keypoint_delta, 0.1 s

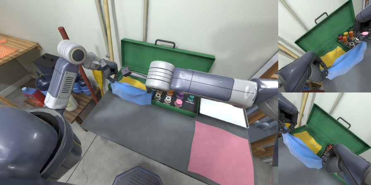R 44 409 347, -11 99 3, 24 -1 97, 0, tips 16 49 121, 15 63 124, 6 45 63, -10 43 56, -22 42 51. L -128 409 424, 11 99 -6, -51 0 -86, 0, tips 14 -40 123, 16 -55 124, 6 -45 62, -11 -43 56, -22 -42 51. Base. Head 22 50. Camera 587, 0 77 64, 100 0 0

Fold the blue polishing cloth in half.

R499501472499499499500499499t502514493i503481493m500499501r500500500l500500500 L498501472501500498501500498t504480492i504521490m500500500r500500500l501500500 B500500500
